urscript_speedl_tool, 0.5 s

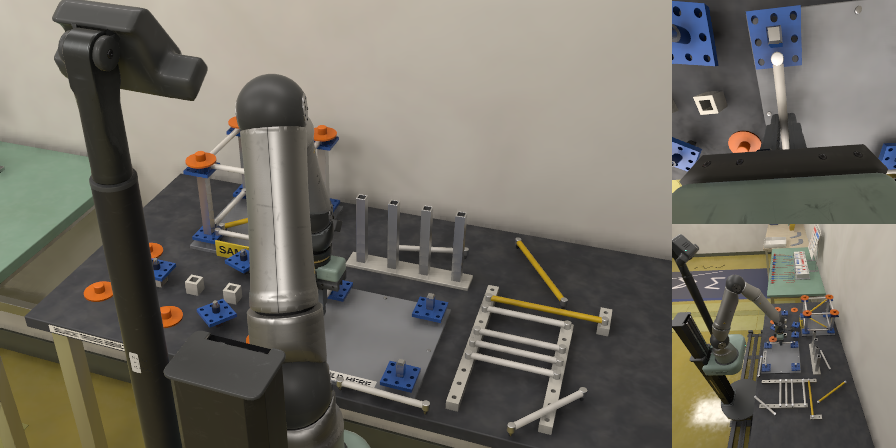R -57 984 1236, 1 100 1, 93 0 -36, 11. Base. Camera 1032, -1 54 84, 100 2 0

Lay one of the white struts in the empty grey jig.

speedl(in_tool([0.000, 0.001, 0.023, 0.00, 0.00, 0.00]), a=5)
rq_move(255)
set_base([0.000, 0.000, 0.000])
